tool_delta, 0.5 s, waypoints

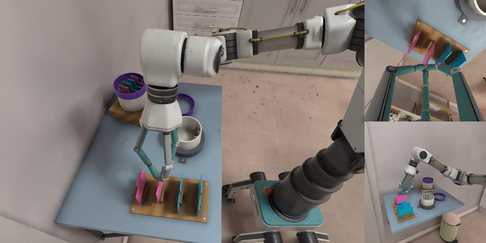R -51 484 213, -6 92 -40, 99 0 -16, 0, tips 0 -7 199, 4 4 199, -4 4 199. Base. Camera 623, 0 79 62, 100 -1 0

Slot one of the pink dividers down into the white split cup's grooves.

R520515418525501557502t500511496i487492494m513492494
